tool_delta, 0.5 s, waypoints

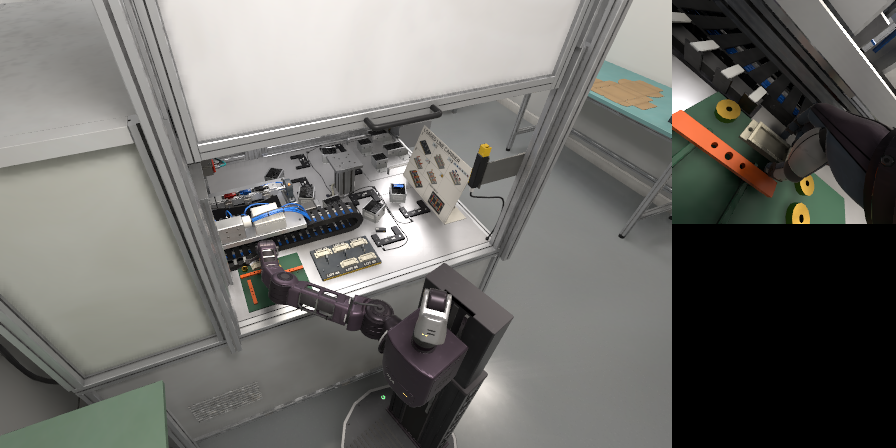R -315 1233 1055, 0 100 0, -39 0 92, 25, tips 12 14 105, 13 65 105, 5 36 62, -8 34 56, -18 33 51. Base. Camera 1252, 0 69 72, 100 0 0

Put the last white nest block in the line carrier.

R500500500500500500477t500505499i500492500m500500500r500500500l500501500 B500500500
